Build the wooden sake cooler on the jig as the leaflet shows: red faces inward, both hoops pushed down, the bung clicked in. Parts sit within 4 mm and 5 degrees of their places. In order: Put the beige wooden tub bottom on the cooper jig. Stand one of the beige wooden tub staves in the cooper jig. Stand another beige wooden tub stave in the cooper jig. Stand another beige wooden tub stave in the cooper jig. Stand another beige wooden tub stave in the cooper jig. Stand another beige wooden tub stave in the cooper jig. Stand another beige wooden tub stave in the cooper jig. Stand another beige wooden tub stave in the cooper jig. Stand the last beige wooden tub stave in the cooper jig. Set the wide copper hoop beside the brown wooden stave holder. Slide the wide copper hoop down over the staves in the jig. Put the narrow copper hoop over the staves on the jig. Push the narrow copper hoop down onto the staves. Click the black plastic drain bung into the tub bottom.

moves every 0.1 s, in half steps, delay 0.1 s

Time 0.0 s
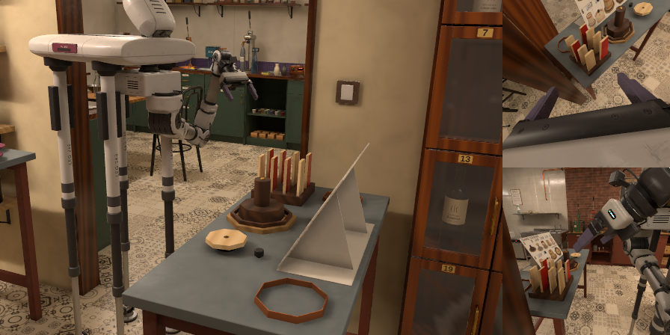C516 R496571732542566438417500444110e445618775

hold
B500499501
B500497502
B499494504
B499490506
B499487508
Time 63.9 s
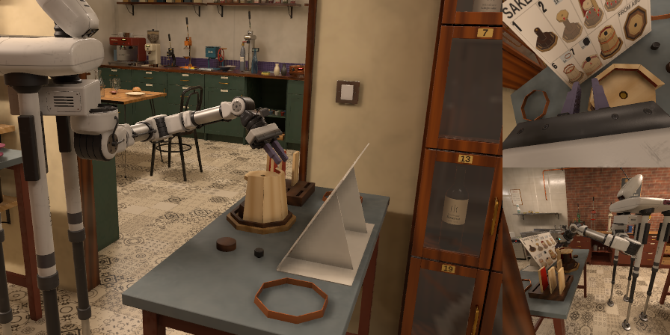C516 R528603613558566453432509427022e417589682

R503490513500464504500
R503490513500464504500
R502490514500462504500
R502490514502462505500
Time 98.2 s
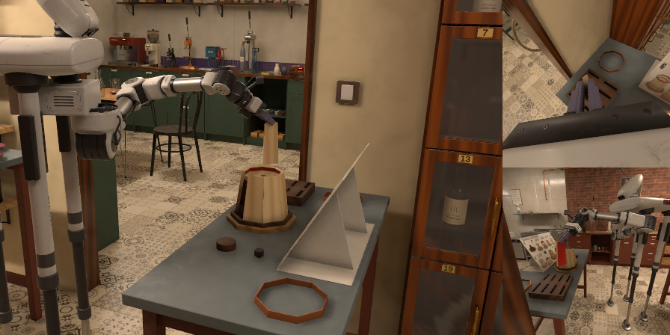C516 R520582662571563530541497409009e397560682

R445500458497538501500
R446500456497538501500
R447502455497538501500
R448504453497538501500
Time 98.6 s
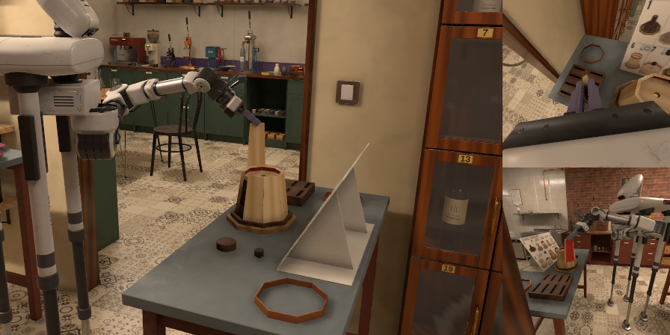C516 R508581653577563508514496401009e383567685

R451506450497538501500
R452506448497538501500
R453508447496538503500
R452508444496538503500
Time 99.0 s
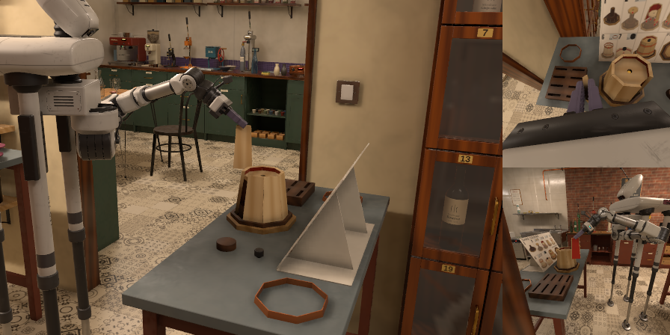C516 R495582641576563483483494402009e374579686

R456510441496538503500
R460512439497538501500
R463514436497538501500
R467514433496538503500
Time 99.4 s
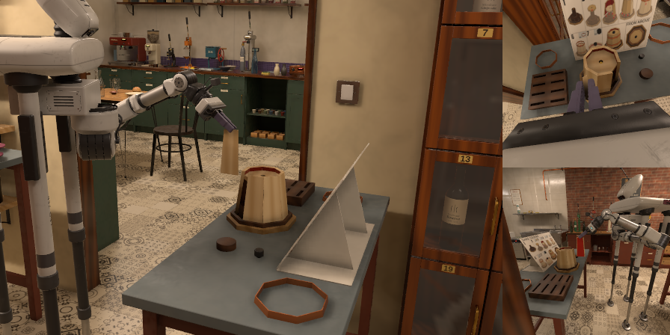C516 R487583630569563464460493409009e373586686

R473516430496538503500
R481518427497538501500
R489522425499538502500
R499526423498538504500
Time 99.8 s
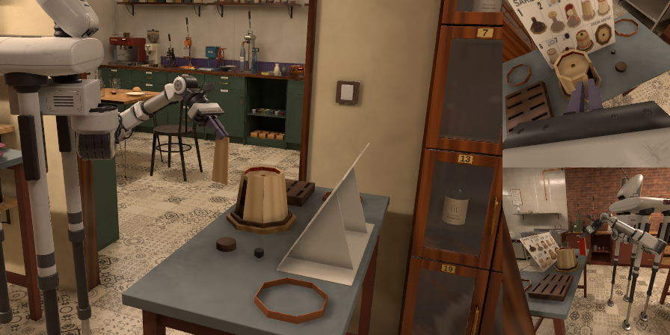C516 R481586615555563445436491424009e379593686

R513530430498536504500
R528536440499534502500
R543540455500530500500
R555542472499526502500
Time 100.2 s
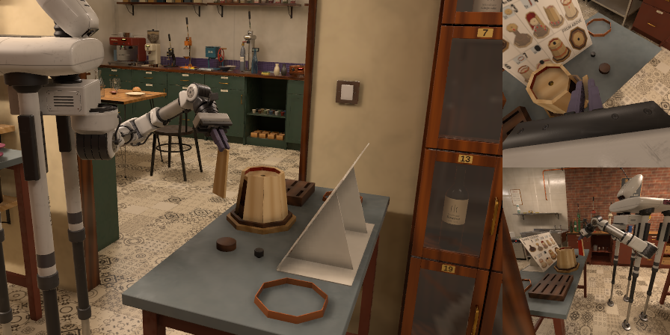C516 R485594599535563431416489447009e400599685

R556540488499522502500
R546534501500516500500
R530520507500510500500
R512508504
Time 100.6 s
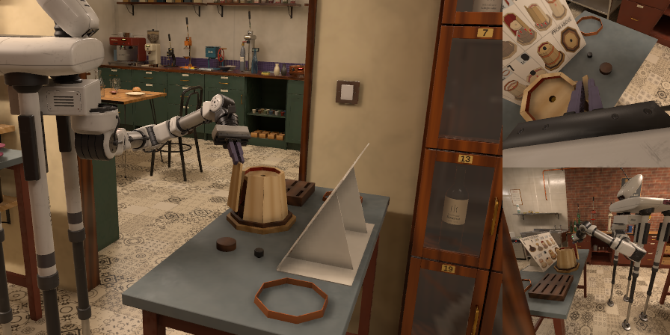C516 R494601597524563426409487460009e410602683

hold
hold
hold
R505502503499500497500
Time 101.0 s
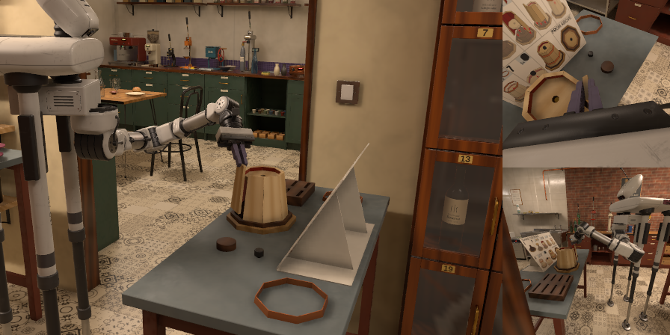C516 R496602597523563426409487461009e411603682

R511504505
R511508505
R510512503501500498500
R506514501
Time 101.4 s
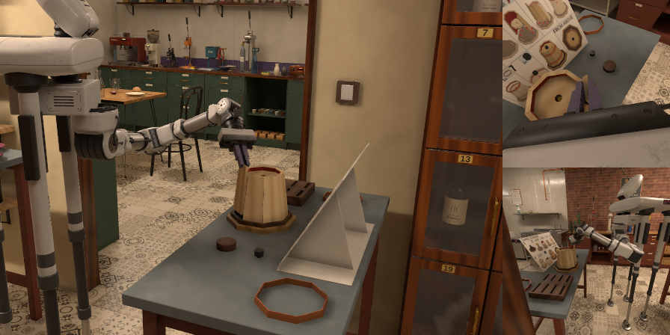C516 R498604598524562425409488461009e411604682

R504514502500500500500
R504516502499500502500
R504516502
R502514501499500502500
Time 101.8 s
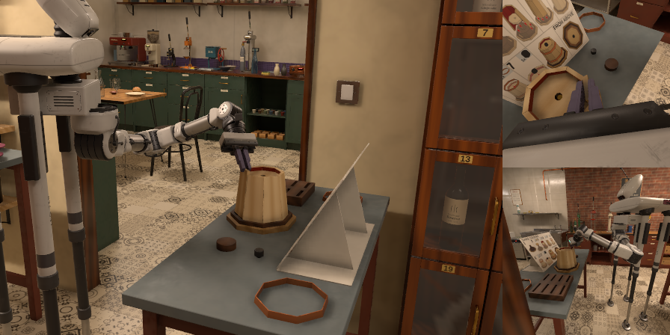C516 R499607599523562425408488461009e411606681

R502512501
R502510501
R500508500
hold
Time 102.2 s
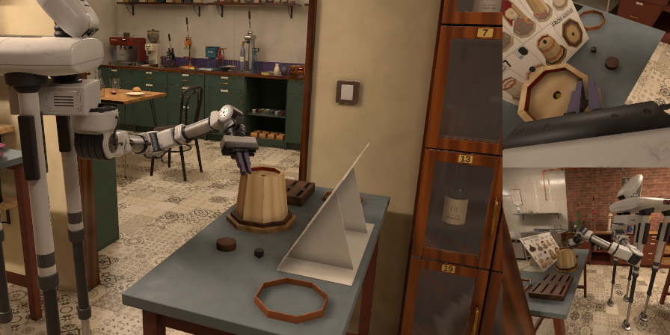C516 R499610599523562425409488461009e411607681

hold
R500500500500500500513
hold
hold
hold
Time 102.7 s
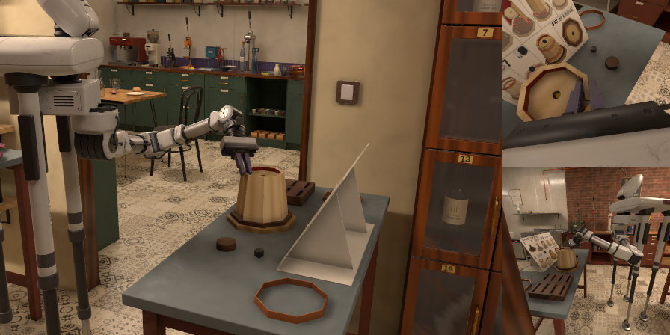C516 R499610599523562425409488461022e411607681

R500498500
R500484500
R501466498500498500500
R505450489500492500500
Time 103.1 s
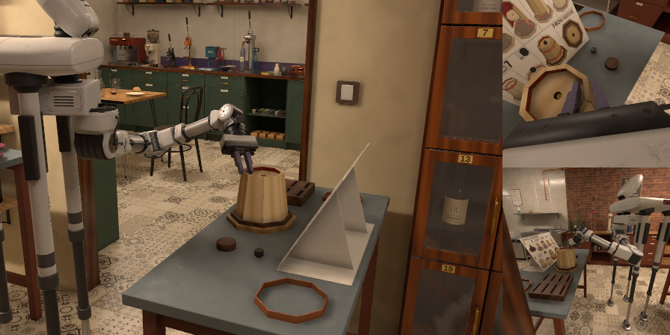C516 R499607599523562425409488461022e411607681

R509440473500486500500
R515436449500484500500
R519438429500482500500
R522450414500482500500
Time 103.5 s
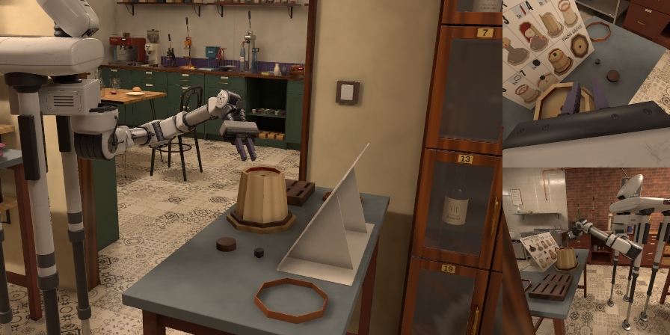C516 R502595591531563428413488452022e416597682

R521462407498484499500
R520474400498484499500
R521484398500482500500
R519494397500482500500
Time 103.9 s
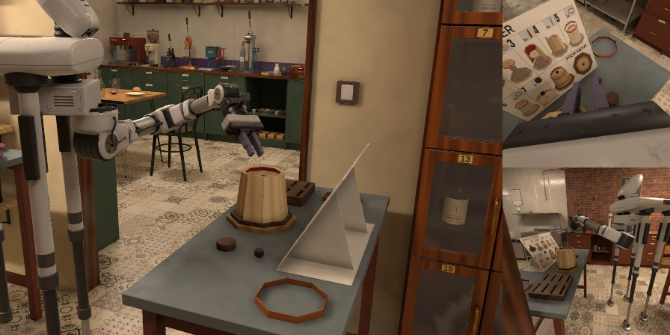C516 R507587568541563434421487440022e431577675

R519502397498484499500
R518512399498484499500
R516518398500484500500
R515524400501484498500
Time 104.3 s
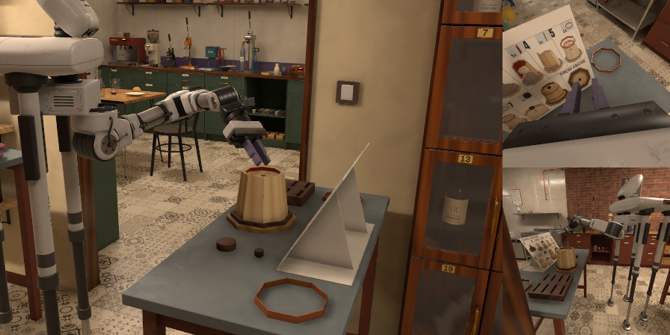C516 R511589546548563439429487431022e445564663

R516528403499484497500
R515534404498484499500
R515540404500486500500
R514546406500486500500
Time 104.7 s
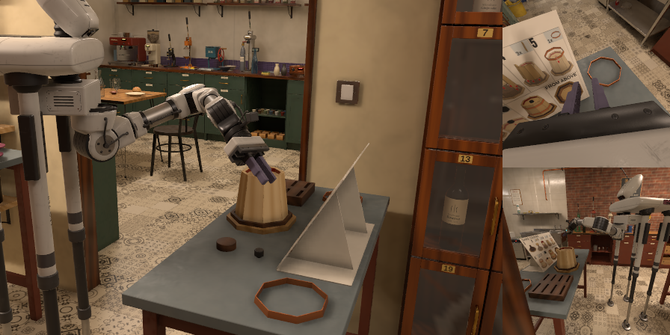C516 R514596525555563445437488423022e459559644

R515550409500484500500
R513554412500484500500
R513556414500486500500
R512560416500486500500
